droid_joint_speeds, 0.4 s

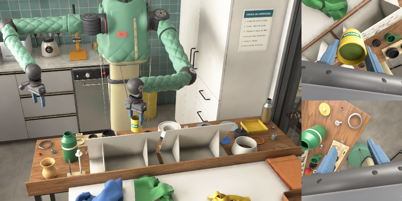R joints 80 98 -98 122 81 -74 75, 494 -620 1129, 0 0 -100, -77 -64 0, 68. L joints 63 9 -60 77 57 -105 7, 868 -92 1158, 1 0 -100, -75 -66 -1, 55. Torso joints 935. Base. Camera 2303 -352 2081, -85 20 -48, 23 97 1

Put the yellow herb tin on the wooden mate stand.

[0.00, 0.00, 0.00, 0.00, 0.00, 0.00, 0.00, 0.38, 0.01, -0.07, -0.29, 0.26, 0.14, 0.07, 0.66, 0.59, -0.001, 0.000, 0.000, 0.000]
